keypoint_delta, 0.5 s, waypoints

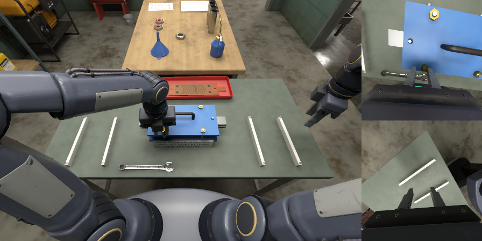R 428 438 316, 0 100 0, -50 0 -87, 45. L -72 514 306, 1 100 1, 100 -1 7, 29. Base. Head 0 55. Camera 1453, 0 82 57, 100 0 0

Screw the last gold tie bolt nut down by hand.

R498499499 L476500518494500499503500499 B500500501
